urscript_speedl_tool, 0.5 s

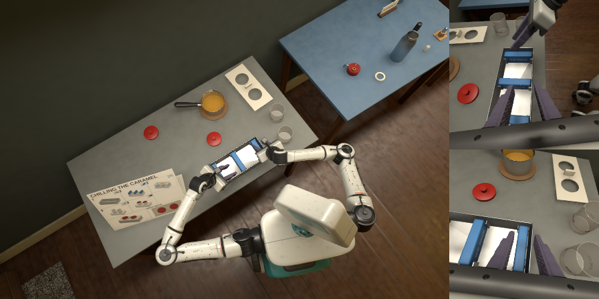R 60 1512 544, -32 79 53, 85 0 53, 42. L -87 1444 390, 49 75 44, 67 0 -74, 42. Base. Camera 1630, -8 94 33, 100 8 0

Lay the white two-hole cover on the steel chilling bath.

speedl(in_tool([-0.007, 0.173, -0.121, -0.01, 0.01, 0.01]), a=5) # right
rq_move(54) # right
speedl(in_tool([0.000, 0.000, 0.000, 0.00, 0.00, 0.00]), a=5) # left
rq_move(171) # left
set_base([0.000, 0.000, 0.000])
